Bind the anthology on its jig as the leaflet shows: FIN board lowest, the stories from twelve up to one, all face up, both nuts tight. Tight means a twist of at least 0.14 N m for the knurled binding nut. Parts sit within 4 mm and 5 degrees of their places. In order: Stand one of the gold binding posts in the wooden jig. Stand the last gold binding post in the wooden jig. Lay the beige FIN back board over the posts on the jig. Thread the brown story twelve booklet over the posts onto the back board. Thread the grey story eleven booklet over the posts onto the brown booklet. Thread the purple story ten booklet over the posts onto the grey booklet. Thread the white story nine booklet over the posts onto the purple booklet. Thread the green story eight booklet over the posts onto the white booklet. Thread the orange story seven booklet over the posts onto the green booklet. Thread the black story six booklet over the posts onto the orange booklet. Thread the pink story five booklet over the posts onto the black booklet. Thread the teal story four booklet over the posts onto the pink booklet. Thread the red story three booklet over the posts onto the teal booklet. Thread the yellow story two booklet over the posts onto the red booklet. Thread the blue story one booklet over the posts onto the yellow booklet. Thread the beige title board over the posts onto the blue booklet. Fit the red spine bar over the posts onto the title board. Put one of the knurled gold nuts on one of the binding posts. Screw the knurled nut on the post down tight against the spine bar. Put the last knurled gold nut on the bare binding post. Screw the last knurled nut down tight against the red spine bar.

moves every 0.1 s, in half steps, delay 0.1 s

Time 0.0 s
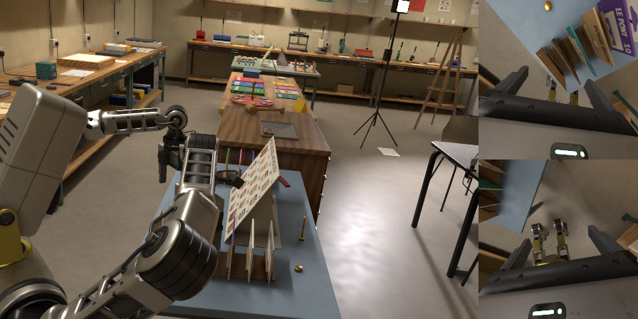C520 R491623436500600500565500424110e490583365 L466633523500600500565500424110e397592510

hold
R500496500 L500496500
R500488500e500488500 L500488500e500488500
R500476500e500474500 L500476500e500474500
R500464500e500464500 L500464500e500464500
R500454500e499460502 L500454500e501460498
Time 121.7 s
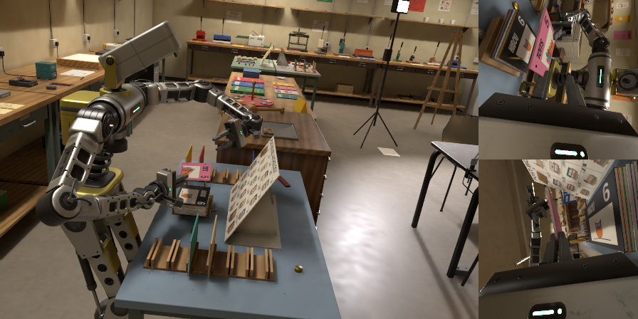C520 R469649582553499585503600499004e399631479 L492629625432529433462408499030e470593697

R498532494e487512509
R498518500
R500508502
hold
hold
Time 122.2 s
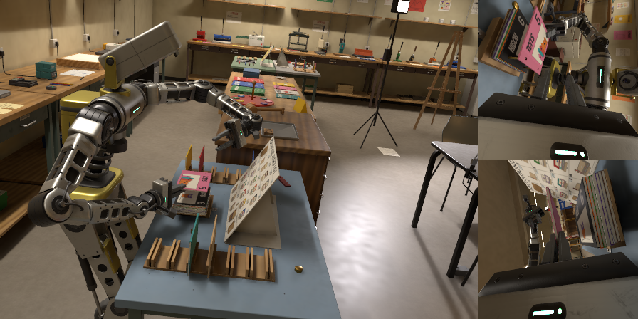C520 R469656580557500582500600500004e395633481 L492629625432529433462408499030e470593697

hold
hold
R498504498 L493504481490488497500
R496508498500498500500 L487510459480474493500
R498510500 L477514432469456486500
R500512500 L469518409459440481500
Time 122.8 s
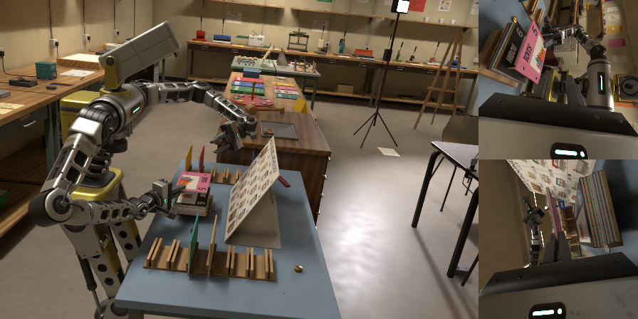C520 R468657580556500583500600500004e396633481 L490631618443524422458409503031e467595701

R500514500 L467514407455434481500
R500514500 L472512422459440483500
R500512500 L484510451475460488500
R500508500 L494506477488478495500
L499502492
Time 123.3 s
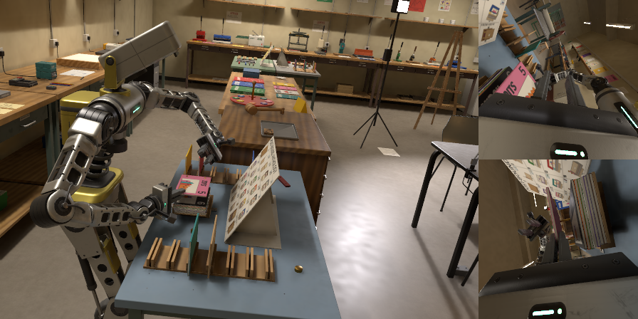C520 R468661580557500582500600500004e396634481 L482634599488500401443418507031e454611712

hold
R500500500
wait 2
R500502500498500500500
R500506500494500502500
R500510502488500501500
R500514502484500501500
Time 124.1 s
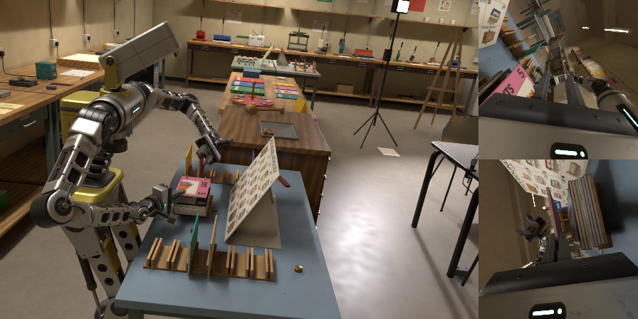C520 R468662580557502582500600498004e396634481 L482635598490499401443418507030e453612712

R500512502488500499500
R500508500492500499500
R500504500
hold
hold
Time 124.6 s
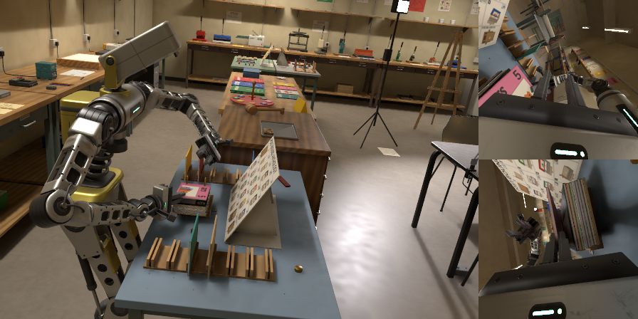C520 R468665580557510582500599488004e396634481 L482635598490499401443418507030e454612712

R500498500500500500516
hold
R500500500
hold
R498500494
R493500485
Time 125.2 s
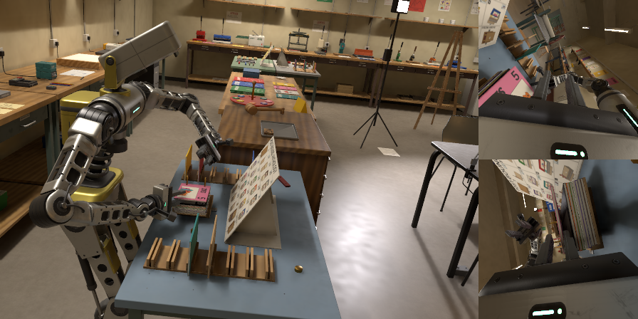C520 R468664580557511582500599488020e396634481 L482635598490499401443418507030e454612712

R490500473
R487500461
R485482459500496498500
R488450467498492496500
R489422481495478488500
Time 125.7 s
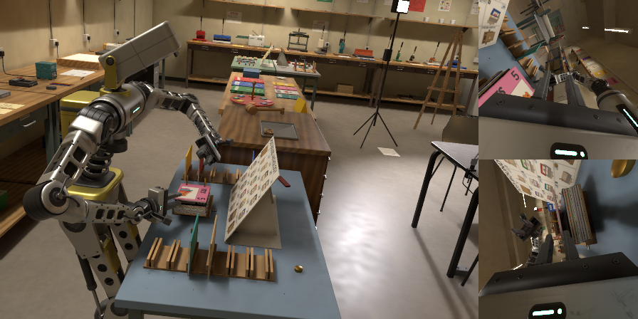C520 R465663572556510582500599488020e395624476 L482635598490499401442418507030e454612712

R487402491490458475500
R485400491484444467500
R483416489481438464500
R487436485477438464500
R502472466463440461500
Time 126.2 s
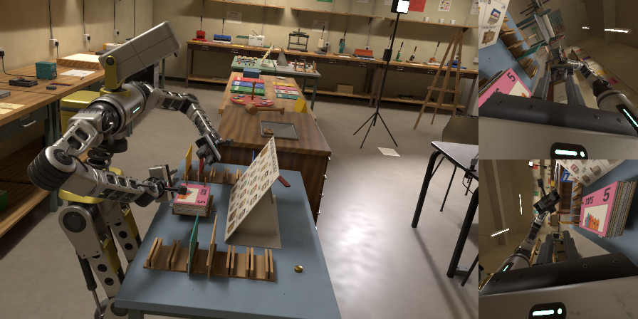C520 R462638569521512597530594482020e403600470 L482635598490499401442418507030e454612712

R522510439447444458500
R540534421437448455500 L500500500
R548546413433450453500
R553548410433450451500
R553546408431450451500
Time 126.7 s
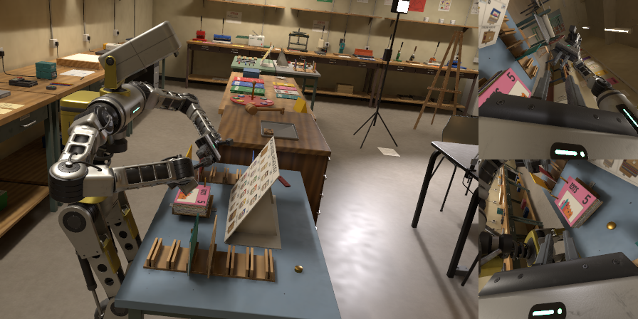C520 R468640551485559580575559470020e413610472 L482635598490499401443418507030e453612712

R555544408431450453500
R555540410435450453500
R545530427449458462500
R530520452464472475500
R516512477481484487500
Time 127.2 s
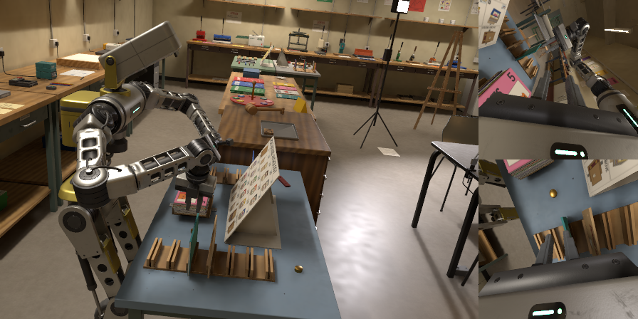C520 R483651527496596526599507490020e425613476 L482635598490499401443418507030e453612712

R505506492
hold
hold
R500500502
hold
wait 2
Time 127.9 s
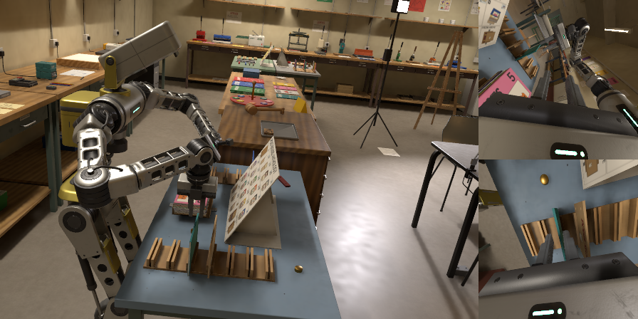C520 R485652524500598518600500497020e425613476 L482635598490499401443418507030e453612712

R500510500500500500510
R500522500
R500538500
R500548500
R500542500
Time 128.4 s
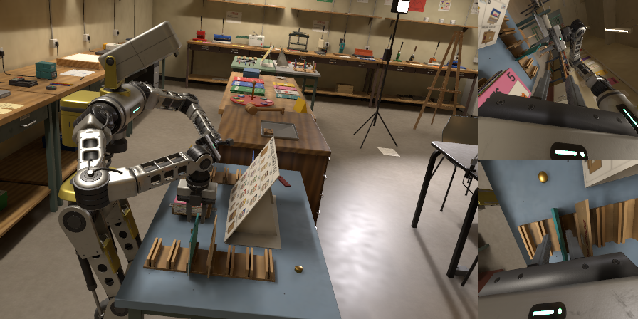C520 R485659524500598518600501497030e424615476 L482635598490499401443418507030e453612712

R500528500
hold
R500504500
hold
hold
R500500500500500500470
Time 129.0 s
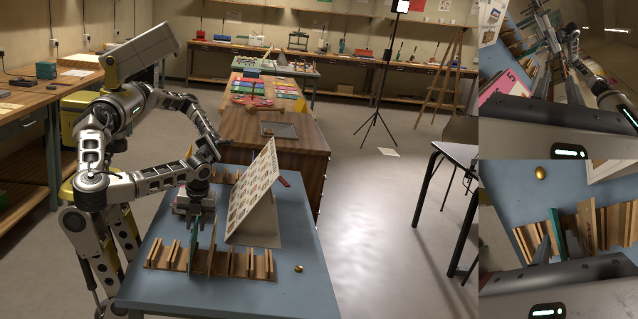C520 R485664524500598518600500497030e423616476 L482635598490499401442418507030e453612712

hold
hold
hold
R498494500
R498474500
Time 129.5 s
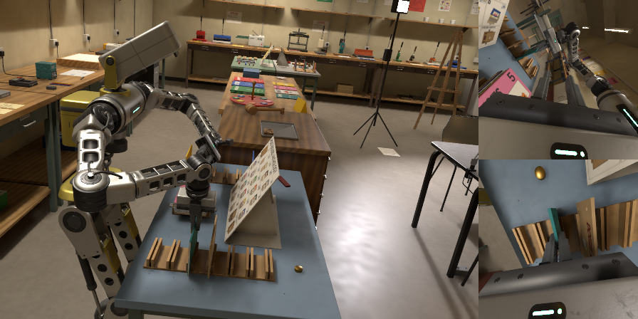C520 R485664524500598518600500497004e423616476 L482635598490499401443418507030e453612712

R500446502
R500406504500500502500
R501380512504502506500
R507392545516510525500e570480523
R512422585529516546500e593476539
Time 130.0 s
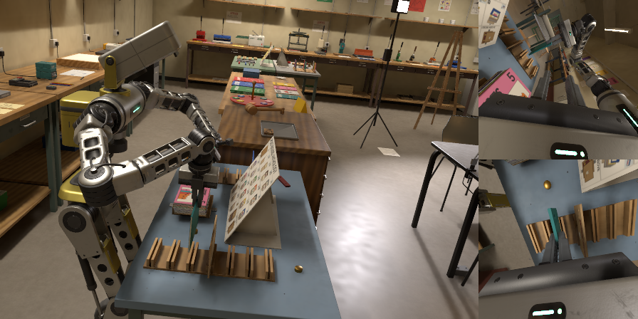C520 R485642526497598521600504495004e428613477 L482635598490499401442419507030e453612712

R519446622540522563500e601470551
R524458644549528576500e594470559 L500500498
R526462644550530578500e580484562 L497500486
R528464632545528569500e562504561 L496498468
R521474594532522550500 L494498443
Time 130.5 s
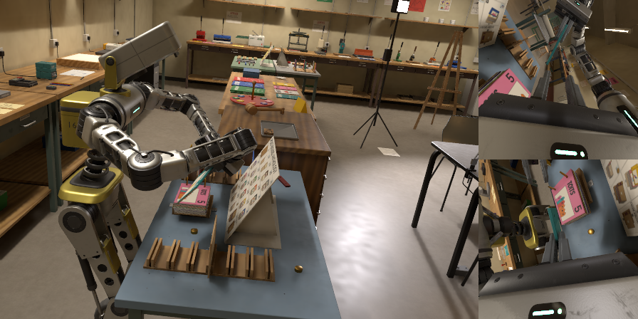C520 R490628561451562561573568489004e453606491 L482635596490499401443418507030e454613711

R512486553518514529500 L493500427
R506496523509506513500 L493500435
L495500458
L497500480
hold
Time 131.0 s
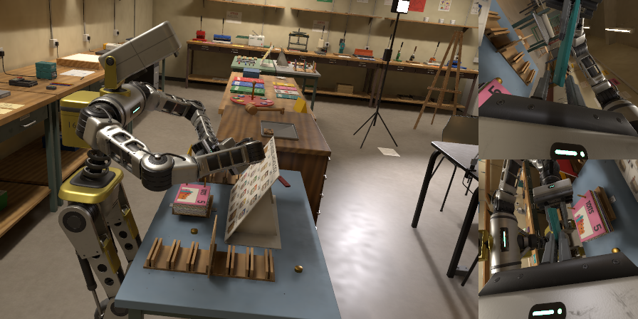C520 R493625571446544572557582493004e459609498 L481634581490499401443418507030e462617702

hold
hold
L500500502500500500470
hold
hold
hold
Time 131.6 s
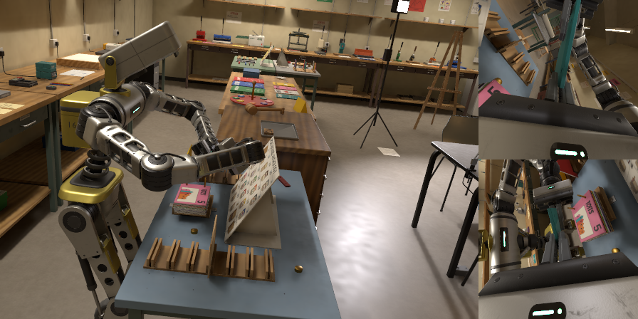C520 R493625571446544572557582493004e459609498 L481634581490499401443418507004e462618701

hold
hold
R500500500500500500525
hold
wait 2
R507494490
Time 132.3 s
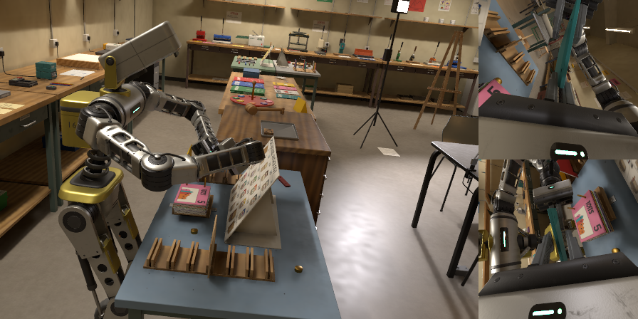C520 R493625571446544572557582493029e459609498 L480634581490499401443418507005e462618701

R518484475
R525478466e504474500 L491496515495492510500
R527478464e506470502 L475492542486478527500
R518482473 L468498554483470537500
R507492490 L473512546490470533500e415544544
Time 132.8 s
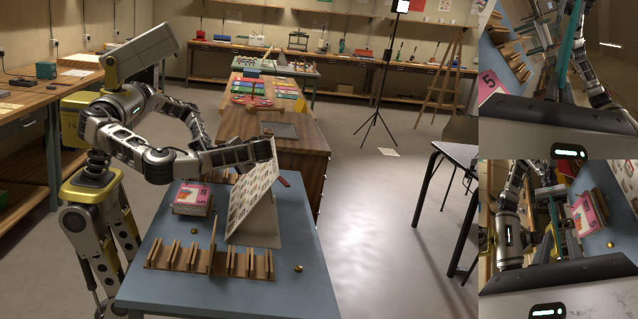C520 R498620564446544572557582493029e461605499 L477634587502492400453412506005e456622706

L477522534494472530500e422538530
L478526530494474528500e416542522
L476528532496474528500e408542517
L478534528498474528500e405542509
L480538525498476526500e402544499
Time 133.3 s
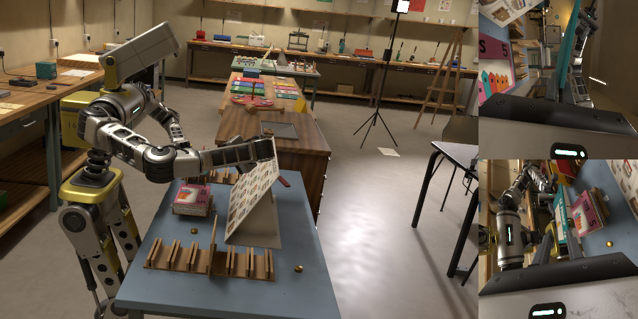C520 R499620563446544572557582493029e461604499 L470640597530492405479402502005e431633715

L480540523498476524500e392542490
L480542523500476522500e393536484
L485548519501482516500e425520486
L491550511501490510500
L498538504
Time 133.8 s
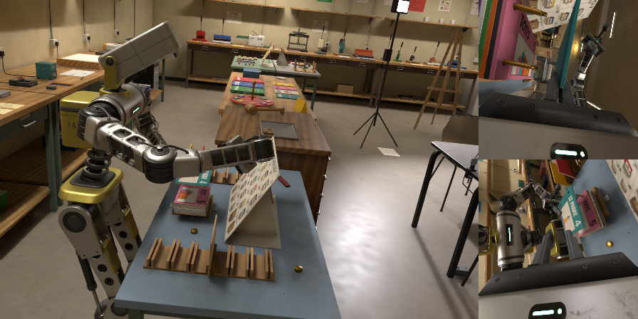C520 R499620563446544572557582493029e461604499 L466652602549500413499400500005e405643713

L500522502
L500510500
hold
hold
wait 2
R489510513508512503500 L498502500
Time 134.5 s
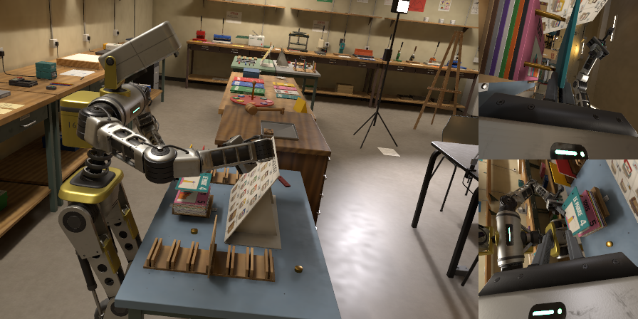C520 R499620563446544572557582493029e461604499 L466657603550501413500400499005e406642713

R472522530516524505500 L498508500
R450534549525536510500 L498512500
R437544564533548514500 L500512500
R429548571539558517500 L500514500
R427548571541560519500 L500514500
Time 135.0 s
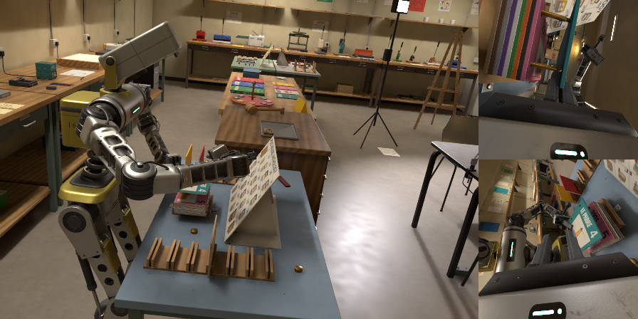C520 R489627574465526590550587494029e446614487 L465659603550501413500400499005e407642714

R442540556533548514500 L500510500
R461530537523534510500 L500506500
R481516519512518505500 L500504500
R492506505504506502500
hold
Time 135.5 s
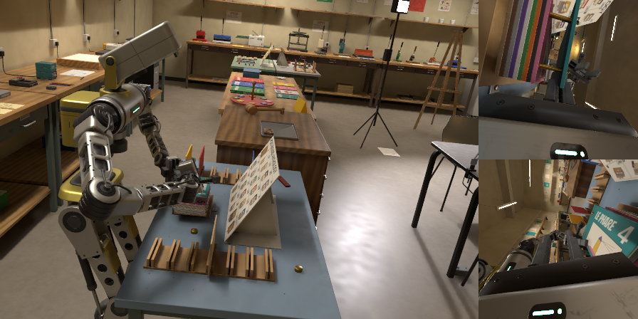C520 R476636587501499600538592501029e427624480 L465661603550501413500400499005e408642713

hold
L500500500502500502500
L500502500504500506500
L500506500507500511500
L502506500511500511500
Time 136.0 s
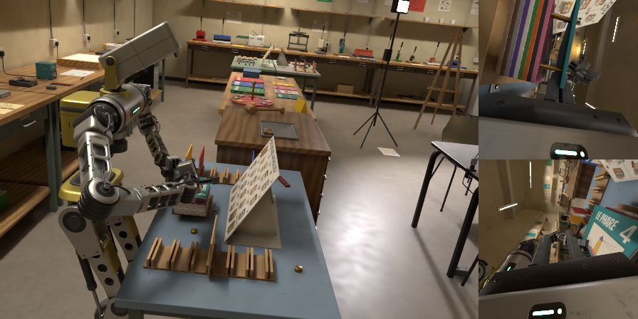C520 R476636587501499600538592501029e426624480 L465662603550503413502400498005e407643713

L500504500509500509500
L500504500506498506500
hold
hold
L500500502500500500500
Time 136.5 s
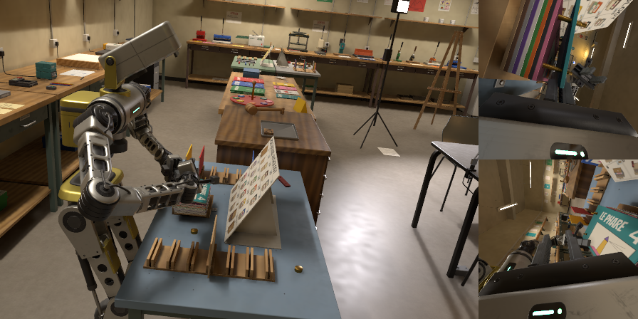C520 R476636587501499600538592501029e426624480 L465663603550513414510401491005e398646709

hold
L500500500
L500500500500500500518
hold
hold
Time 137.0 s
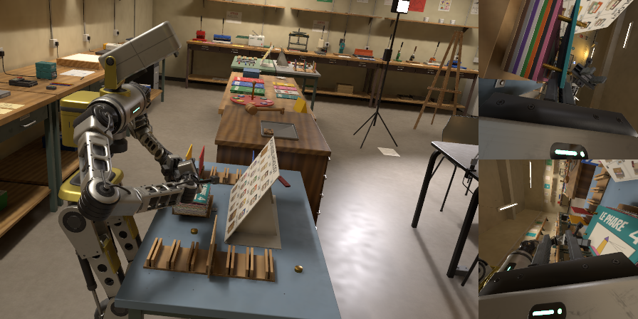C520 R476636587501499600538592501029e426624480 L465663603549513414510401491006e399646710

hold
L498500498
L493500489500502500500
L484500479500504500500
L472500468500508500500
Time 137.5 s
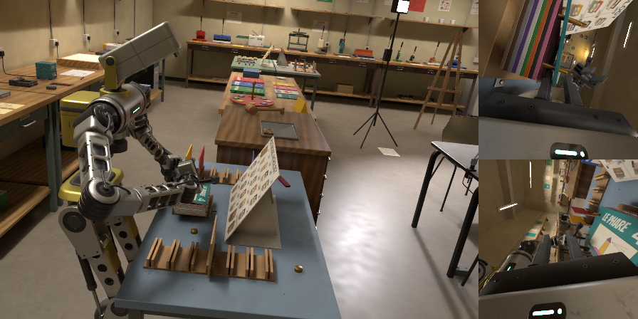C520 R476636587501499600538592501029e426624480 L465663602549513414510401491023e398647709

L467496461500510500500
L474478476500508498500
L482460497498508494500
L489456509499512486500
L491462513499516480500
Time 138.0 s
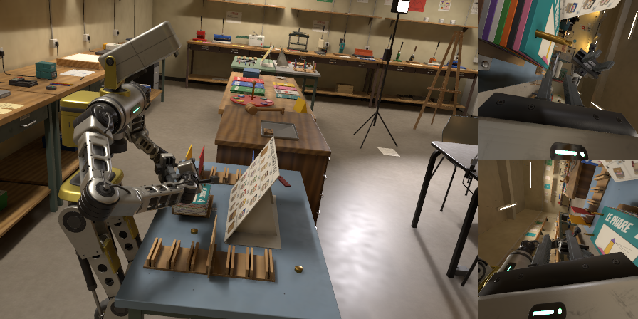C520 R476636586501499600538592501029e426624480 L458658596543511410507401491023e396649706

L493466516498518476500
L495466520498516476500
L494468522498516476500
L491470519498520472500e568426525
L489474519498524466500e545440517
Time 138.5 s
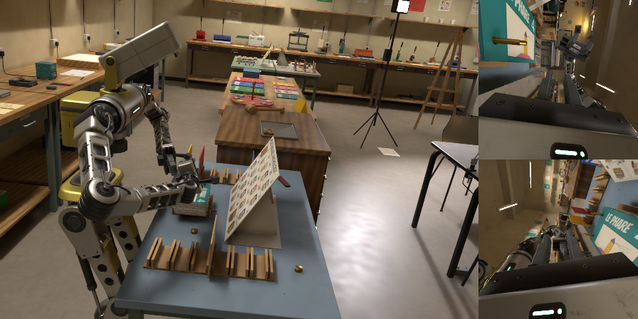C520 R476636587501499600538592501029e426624480 L456649600530502405484402493023e421630720

L487476517496526466500e531454512
L489478517496526466500e525460510
L486474523497532458500e522458508
L479462535497544438500
L476460548500554424500
